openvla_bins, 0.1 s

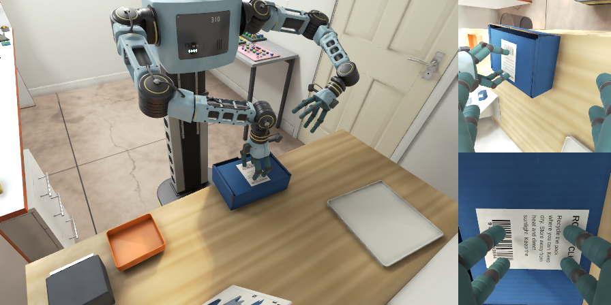R 87 56 901, -5 75 66, 45 61 -66, 54, tips 18 -35 131, 19 35 131, -19 35 131, -19 -34 131. L 282 -120 960, -66 73 16, 54 31 78, 112, tips 19 66 131, 19 -66 131, -19 -66 131, -19 66 131. Base. Camera 1513, 5 -75 -66

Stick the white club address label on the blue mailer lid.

128 128 128 128 128 128 183 128 128 128 128 128 128 128 128 128 128 128 128 128 128 128 128 128 128 255 128 128 128 128 128 128 128 128 128 128 128 128 128 128 128
